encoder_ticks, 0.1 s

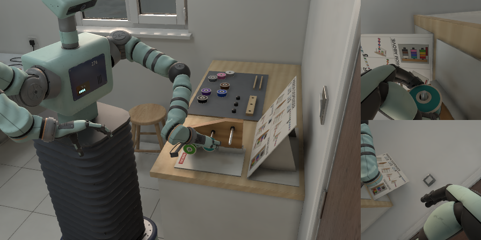R joints 9 138 -30 127 -113 -39 -121, 397 -304 339, 35 36 -86, 61 61 50, 81, tips 13 -10 103, 18 89 104, 3 90 105. L joints 79 20 -90 72 92 -139 123, 523 141 100, -20 72 -66, -96 -27 0, 51, tips 13 -13 104, 18 -77 107, 3 -76 105. Torso joints 290. Base. Camera 1037 -849 875, -47 73 -51, 86 52 -5
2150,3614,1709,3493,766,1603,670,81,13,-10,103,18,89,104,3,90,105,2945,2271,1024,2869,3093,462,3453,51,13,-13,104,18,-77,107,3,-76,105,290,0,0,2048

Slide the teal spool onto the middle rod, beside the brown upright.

2151,3615,1709,3493,766,1604,670,81,13,-10,103,18,89,104,3,90,105,2938,2356,1009,2972,3108,450,3488,36,12,-24,103,18,-76,108,4,-66,105,290,0,0,2048
